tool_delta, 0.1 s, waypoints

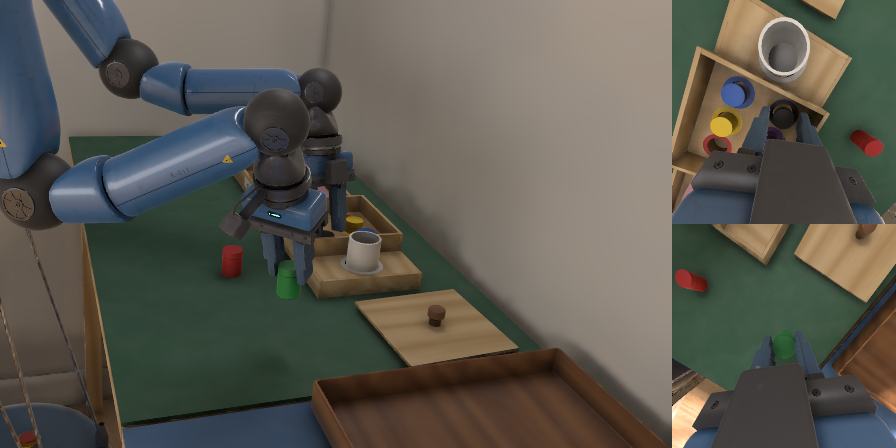R -13 451 892, 13 95 28, 91 -1 -42, 31. L 37 505 1162, 15 97 -19, -79 1 -61, 40. Base. Camera 563, 4 39 92, 99 -11 0

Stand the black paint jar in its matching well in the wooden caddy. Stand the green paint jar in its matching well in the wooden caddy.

R502499501500500500497 L506500483500500500500 B500500500
